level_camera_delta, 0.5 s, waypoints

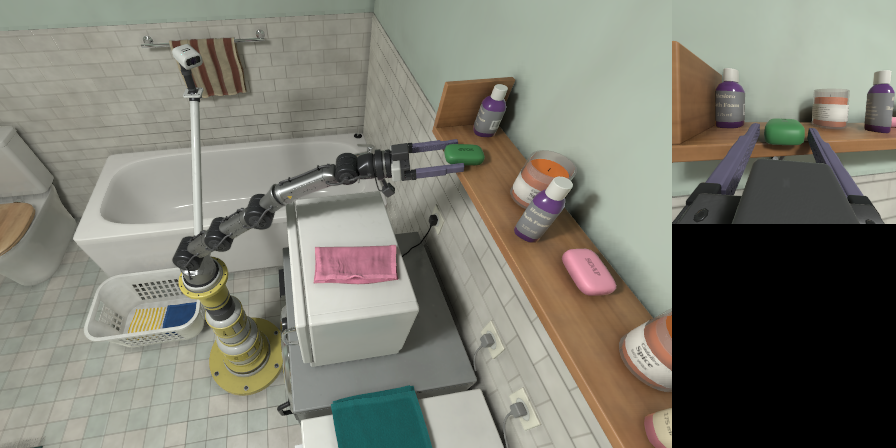R 262 464 580, 98 -21 -6, -5 5 -100, 66. Camera 1953, 0 77 64, 100 -1 0

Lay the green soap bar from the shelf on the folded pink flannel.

R499499500500500500494
